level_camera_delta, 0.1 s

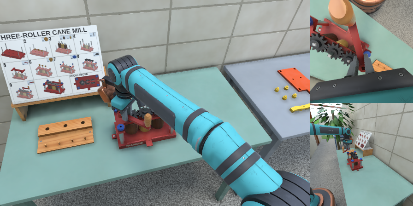R -86 670 574, -1 100 -1, -50 -1 -87, 17. Camera 869, 3 72 69, 100 -4 0

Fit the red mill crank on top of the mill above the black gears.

R543484537501450499483
